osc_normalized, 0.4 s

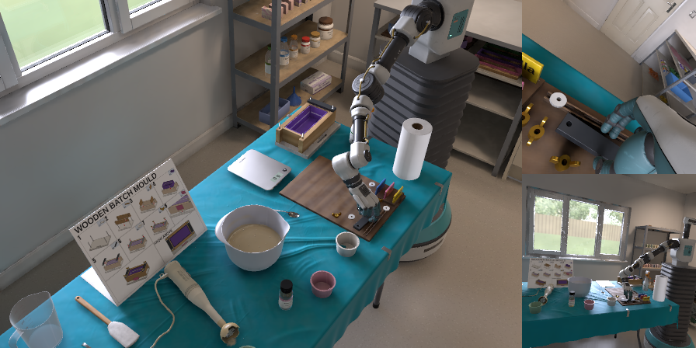R 353 -654 36, 6 1 -100, 97 22 6, 32, tips 15 23 124, 23 70 125, 6 70 125, -10 40 66, -22 39 60. Base. Camera 1240 -1713 1434, -62 41 -67, 55 83 0

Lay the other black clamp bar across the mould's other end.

[-0.028, -0.009, -0.044, -0.020, 0.071, 0.000, 0.33, 0.000, 0.000, 0.000, 0.000, 0.000, 0.000, 0.000, 0.000, 0.000, 0.000, 0.000, 0.000, 0.000, 0.000, 0.000, 0.000, 0.000, 0.000]
